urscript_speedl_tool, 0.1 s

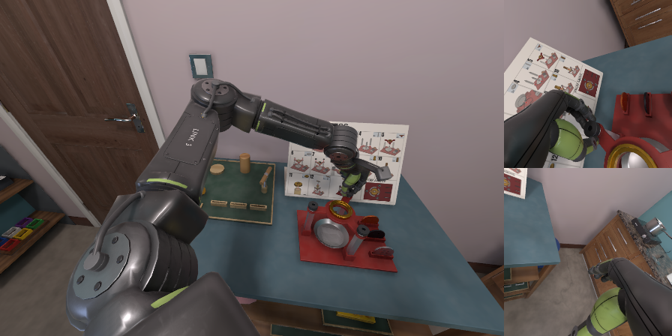R 496 322 -63, 0 100 0, 77 0 63, 96, tips 15 -12 123, 21 106 124, 4 106 125, -13 107 122, -28 104 102. L 296 421 420, -1 100 1, -86 0 -52, 17, tips 15 -32 124, 24 -65 126, 6 -63 125, -10 -41 57, -21 -41 52. Base. Head 51 38. Camera 573, 0 62 79, 100 0 0

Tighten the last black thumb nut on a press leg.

speedl(in_tool([-0.004, 0.000, 0.001, 0.00, 0.00, 0.00]), a=5) # right
rq_move(0) # right
set_thumb([0.000, 0.000, 0.000]) # right
set_index([0.000, 0.000, 0.000]) # right
set_middle([0.000, 0.000, 0.000]) # right
set_ring([0.000, 0.000, 0.000]) # right
set_little([0.000, 0.000, 0.000]) # right
speedl(in_tool([0.001, -0.004, -0.001, 0.03, -0.01, 1.28]), a=5) # left
rq_move(249) # left
set_thumb([0.000, 0.000, 0.000]) # left
set_index([0.000, 0.000, 0.000]) # left
set_middle([0.000, 0.000, 0.000]) # left
set_ring([-0.009, -0.011, -0.011]) # left
set_little([-0.005, -0.013, -0.013]) # left
set_base([0.000, 0.000, 0.00])
set_head([0.00, 0.00])
